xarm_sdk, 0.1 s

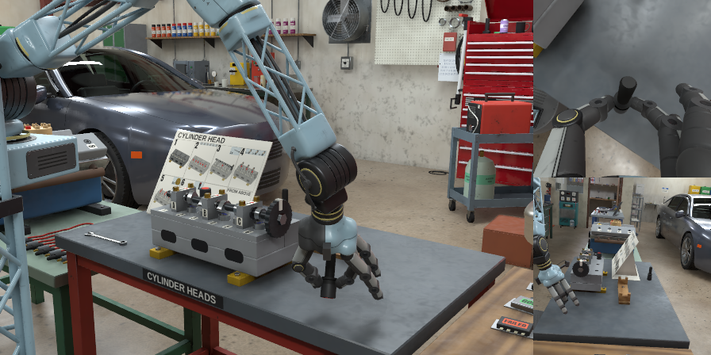R 255 -683 69, 42 10 -90, 28 -96 3, 23, tips 0 -24 175, 30 97 175, 0 22 178, -30 98 175. Camera -809 -1011 524, 89 39 -21, 40 -92 0
arm.set_servo_cartesian([254.7, -683.1, 68.6, 178.3, -25.2, 16.9])
arm.set_gripper_position(128)
arm.move_thumb(0.0, -23.8, 175.2)
arm.move_index(30.3, 96.7, 175.2)
arm.move_middle(0.0, 22.3, 177.7)
arm.move_ring(-30.3, 98.1, 175.2)

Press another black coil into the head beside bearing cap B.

arm.set_servo_cartesian([267.4, -692.7, 64.8, 178.0, -13.2, 16.5])
arm.set_gripper_position(44)
arm.move_thumb(0.0, 3.5, 162.9)
arm.move_index(30.3, 94.9, 176.2)
arm.move_middle(0.0, -18.0, 156.4)
arm.move_ring(-30.3, 96.9, 175.4)
